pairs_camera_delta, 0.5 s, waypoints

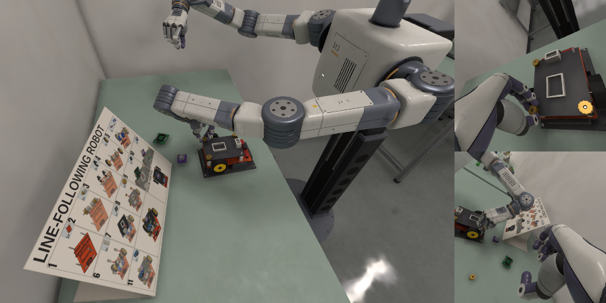R -177 -381 846, -8 88 46, -10 45 -89, 27, tips 17 18 106, 16 76 107, 6 44 74, -10 40 66, -22 39 59. L -84 -50 821, -4 67 74, -77 45 -45, 10, tips 15 -33 124, 24 -58 125, 6 -59 125, -10 -43 56, -22 -42 51. Base. Camera 657, 4 -68 -73

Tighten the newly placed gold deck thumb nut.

R: position x=-1 y=+0 z=+1 rotation rx=-0.1 ry=+0.0 rz=+0.0 thumb thumb_x=+0 thumb_y=+0 thumb_z=+0 middle middle_x=+0 middle_y=+0 middle_z=+0 ring ring_x=+0 ring_y=+0 ring_z=+0 little little_x=+1 little_y=+0 little_z=+0 | L: position x=+0 y=-1 z=+1 rotation rx=-0.5 ry=+0.1 rz=-0.2 grip=+12 thumb thumb_x=+1 thumb_y=+7 thumb_z=+1 index index_x=+0 index_y=-9 index_z=+0 middle middle_x=+0 middle_y=-7 middle_z=+0 ring ring_x=+0 ring_y=+0 ring_z=+1 little little_x=+1 little_y=+1 little_z=+0 | base forward=+0 left=+0 turn_left=+0.0
